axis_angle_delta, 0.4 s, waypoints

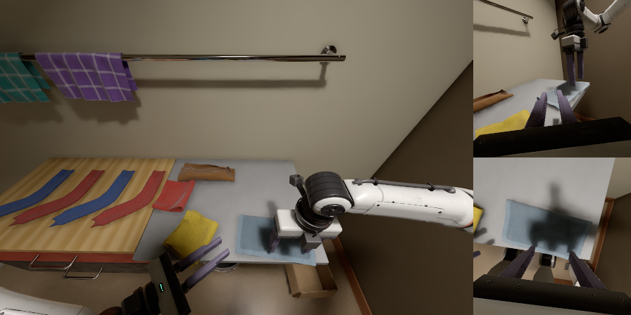R 317 -150 815, 0 2 -100, -1 -100 -2, 88. L 308 43 832, 60 -79 -10, -79 -61 0, 26. Base. Head 0 42. Camera 154 0 1304, 74 0 -67, 0 -100 0

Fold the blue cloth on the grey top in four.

right position: 1.8 -4.3 0.3; rotation: 0.46 0.01 -0.89 4.4; gripper: 4.8
left position: -1.8 3.7 0.2; rotation: 0.47 0.11 -0.88 1.0
base: 0.0 0.0 0.0
